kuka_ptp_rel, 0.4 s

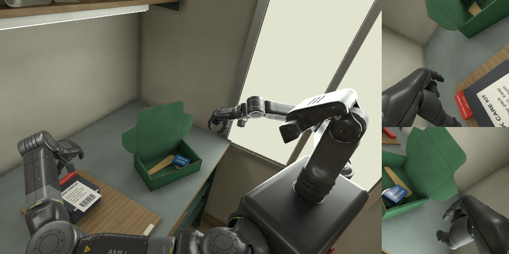R joints 92 66 -84 121 63 -56 33, 490 -221 1017, 20 -1 -98, 87 46 17, 14, tips 15 26 124, 15 67 126, 6 44 74, -10 40 66, -22 39 60. L joints 75 49 -60 61 96 -66 -63, 628 365 957, 24 13 -96, -48 88 0, 67, tips 15 9 124, 15 -102 125, 6 -43 74, -10 -40 66, -21 -39 60. Torso joints 289. Base. Camera -60 447 1621, 59 -56 -58, -60 -79 14

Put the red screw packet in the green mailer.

R: PTP_REL {A1 0.01, A2 0.06, A3 0.01, A4 0.11, A5 -0.04, A6 -0.02, A7 0.06}
L: PTP_REL {A1 -1.49, A2 -1.31, A3 0.73, A4 -3.92, A5 0.31, A6 1.16, A7 -3.87}
L: GRIP(66.9)
